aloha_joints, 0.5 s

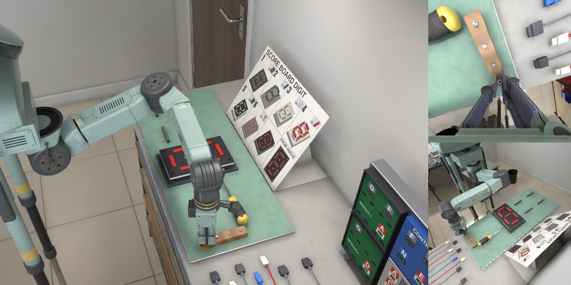R joints -9 106 88 102 74 89 -71, 588 -340 54, 0 0 -100, -37 -93 0, 8. Torso joints 618. Base. Camera 333 -1082 1115, 26 69 -67, 94 -34 0
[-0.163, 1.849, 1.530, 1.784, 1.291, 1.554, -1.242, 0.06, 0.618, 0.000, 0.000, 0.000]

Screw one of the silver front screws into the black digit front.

[-0.211, 1.925, 1.451, 1.777, 1.202, 1.609, -1.323, 0.00, 0.618, 0.000, 0.000, 0.000]
